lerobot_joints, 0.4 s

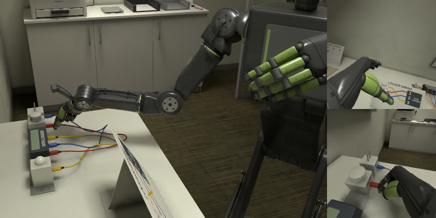R joints 25 22 54 63 -39 -59 93, 351 -755 38, 42 -34 -84, -66 -75 -2, 0, tips 13 43 123, 17 51 126, 6 44 64, -10 41 57, -22 41 52. L joints 64 22 -15 104 62 -89 56, 525 74 494, 4 -76 -64, -98 9 -17, 96, tips 15 12 123, 21 -106 124, 4 -106 125, -13 -107 122, -28 -104 102. Torso joints 446. Base. Camera 1119 251 719, -74 -50 -45, -56 83 2
{"right_j1.pos": 24.7, "right_j2.pos": 22.4, "right_j3.pos": 54.1, "right_j4.pos": 63.4, "right_j5.pos": -38.9, "right_j6.pos": -59.3, "right_j7.pos": 92.5, "right_grip.pos": 0, "right_thumb_x.pos": 13.3, "right_thumb_y.pos": 42.8, "right_thumb_z.pos": 122.6, "right_index_x.pos": 16.6, "right_index_y.pos": 51.4, "right_index_z.pos": 125.6, "right_middle_x.pos": 6.4, "right_middle_y.pos": 43.9, "right_middle_z.pos": 63.9, "right_ring_x.pos": -10.0, "right_ring_y.pos": 41.2, "right_ring_z.pos": 56.7, "right_little_x.pos": -21.7, "right_little_y.pos": 41.3, "right_little_z.pos": 51.6, "left_j1.pos": 63.9, "left_j2.pos": 21.6, "left_j3.pos": -15.3, "left_j4.pos": 104.4, "left_j5.pos": 62.0, "left_j6.pos": -88.6, "left_j7.pos": 56.1, "left_grip.pos": 100, "left_thumb_x.pos": 15.0, "left_thumb_y.pos": 12.0, "left_thumb_z.pos": 123.1, "left_index_x.pos": 21.1, "left_index_y.pos": -105.6, "left_index_z.pos": 124.2, "left_middle_x.pos": 4.0, "left_middle_y.pos": -106.2, "left_middle_z.pos": 125.3, "left_ring_x.pos": -12.6, "left_ring_y.pos": -106.9, "left_ring_z.pos": 121.5, "left_little_x.pos": -28.1, "left_little_y.pos": -104.4, "left_little_z.pos": 102.2, "t1.pos": 445.8, "forward.pos": 0.0, "left.pos": 0.0, "turn_left.pos": 0.0}

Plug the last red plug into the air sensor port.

{"right_j1.pos": 26.1, "right_j2.pos": 23.4, "right_j3.pos": 53.2, "right_j4.pos": 60.5, "right_j5.pos": -39.5, "right_j6.pos": -57.0, "right_j7.pos": 94.2, "right_grip.pos": 0, "right_thumb_x.pos": 17.2, "right_thumb_y.pos": 59.5, "right_thumb_z.pos": 115.6, "right_index_x.pos": 20.5, "right_index_y.pos": 29.1, "right_index_z.pos": 115.5, "right_middle_x.pos": 6.4, "right_middle_y.pos": 44.3, "right_middle_z.pos": 63.2, "right_ring_x.pos": -10.4, "right_ring_y.pos": 42.5, "right_ring_z.pos": 56.0, "right_little_x.pos": -21.5, "right_little_y.pos": 41.6, "right_little_z.pos": 51.3, "left_j1.pos": 64.0, "left_j2.pos": 21.5, "left_j3.pos": -15.4, "left_j4.pos": 104.1, "left_j5.pos": 61.9, "left_j6.pos": -88.5, "left_j7.pos": 55.9, "left_grip.pos": 100, "left_thumb_x.pos": 15.0, "left_thumb_y.pos": 11.9, "left_thumb_z.pos": 123.1, "left_index_x.pos": 21.1, "left_index_y.pos": -105.6, "left_index_z.pos": 124.2, "left_middle_x.pos": 4.0, "left_middle_y.pos": -106.2, "left_middle_z.pos": 125.3, "left_ring_x.pos": -12.6, "left_ring_y.pos": -106.9, "left_ring_z.pos": 121.5, "left_little_x.pos": -28.1, "left_little_y.pos": -104.4, "left_little_z.pos": 102.2, "t1.pos": 445.9, "forward.pos": 0.1, "left.pos": 0.0, "turn_left.pos": 0.0}
